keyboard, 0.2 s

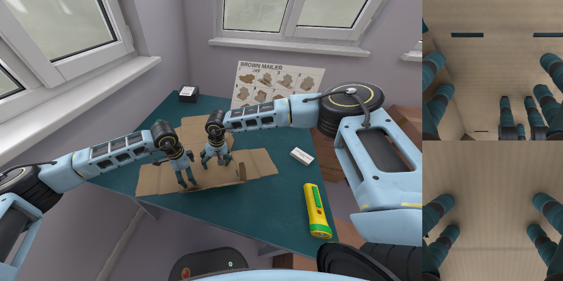R 20 516 349, 0 100 0, -98 0 -18, 74, tips 18 -44 131, 19 46 131, -19 45 131, -19 -44 131. L -89 501 292, 20 98 4, -16 -1 99, 90, tips 19 53 131, 19 -53 131, -19 -50 132, -19 53 131. Base. Head -9 47. Camera 533, 0 73 68, 100 0 0

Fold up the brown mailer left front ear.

R> x15 thumb 1 0 1 L> a4 r14 s1 x1
